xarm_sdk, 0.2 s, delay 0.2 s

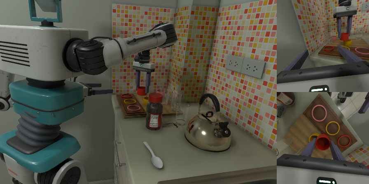R 534 -181 104, -1 0 -100, 15 99 0, 59. L 436 26 99, 92 -36 -13, -36 -93 -1, 128. Base. Camera -403 -654 437, 84 45 -32, 48 -87 5
right.set_servo_cartesian([533.7, -181.4, 104.4, -179.9, -0.3, 171.1])
right.set_gripper_position(392)
left.set_servo_cartesian([435.9, 26.3, 98.7, -177.6, -82.8, -23.8])
left.set_gripper_position(850)
base.move(0.0, 0.0, 0.0)

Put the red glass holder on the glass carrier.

right.set_servo_cartesian([549.8, -95.3, 81.3, -180.1, -0.1, 171.2])
right.set_gripper_position(352)
left.set_servo_cartesian([436.0, 26.3, 98.8, -177.6, -82.8, -23.8])
base.move(-0.2, -0.1, 0.0)
